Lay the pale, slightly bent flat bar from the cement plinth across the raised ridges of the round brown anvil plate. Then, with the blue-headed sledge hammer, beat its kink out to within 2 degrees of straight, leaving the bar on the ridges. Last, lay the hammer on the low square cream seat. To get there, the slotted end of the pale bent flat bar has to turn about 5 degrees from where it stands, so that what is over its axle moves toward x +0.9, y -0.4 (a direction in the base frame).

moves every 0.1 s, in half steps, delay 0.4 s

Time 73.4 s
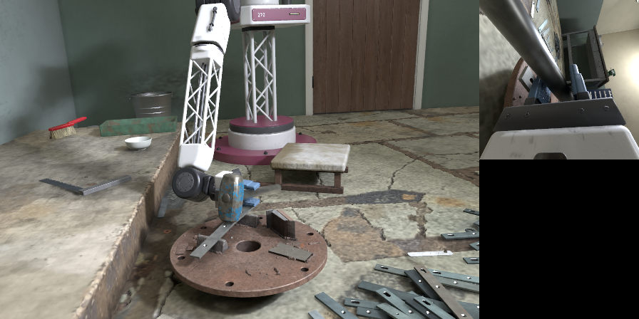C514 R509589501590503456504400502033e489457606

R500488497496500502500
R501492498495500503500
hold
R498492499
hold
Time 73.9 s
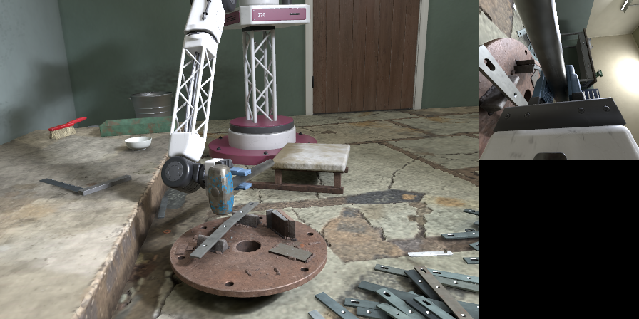C514 R504578497590498457502401510025e486450604

R495484496489500504500
R480436480470500503500
R471408469460500503500
R506496500496500502500
R557628550545502500500
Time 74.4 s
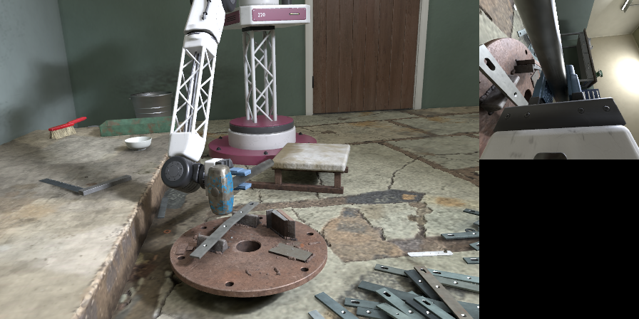C514 R504578497590498457502401510025e486450604

R581690581568502498500
R534578535523502504500
R484464491490500499500
R464420474481500497500
R470430477484500497500
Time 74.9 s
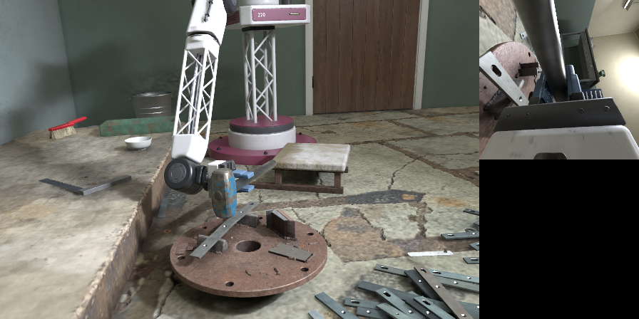C514 R508585500590501456501400501028e487451604

R486460488490498499500
R494478492
R501494498496500502500
R500494500
hold
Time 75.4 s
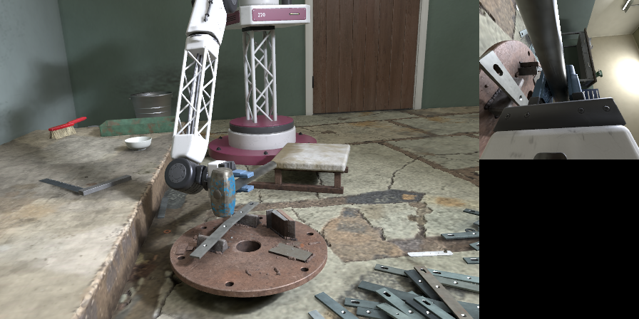C514 R505580498590498456503401511026e487451604

R486462488483500504500
R465408467463498503500
R478442476479498503500
R532568525528500501500
R582688582569502499500
